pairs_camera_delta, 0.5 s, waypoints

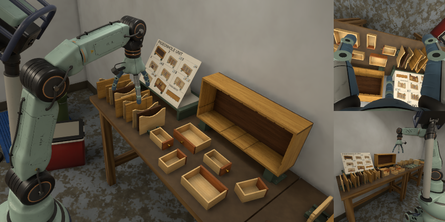R -134 -84 1061, -5 82 57, -34 -55 76, 142, tips 0 -82 147, 71 41 147, -71 41 147. Base. Camera 943, 6 -82 -57

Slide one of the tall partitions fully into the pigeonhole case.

position x=-16 y=-8 z=+39 rotation rx=-0.2 ry=+4.8 rz=-3.6 grip=-22 thumb thumb_x=+0 thumb_y=+14 thumb_z=-1 index index_x=-13 index_y=-7 index_z=-1 middle middle_x=+13 middle_y=-7 middle_z=-1
